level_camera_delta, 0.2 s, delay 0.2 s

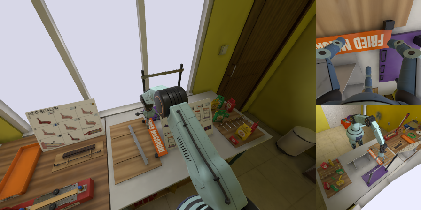R -58 711 622, 6 99 11, 26 -12 96, 104, tips 0 -67 147, 50 29 147, -48 28 147. Base. Camera 1578, 0 66 75, 100 0 0

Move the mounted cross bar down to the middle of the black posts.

R464495462502522496491t500500500i494497500m506496500 B500500500
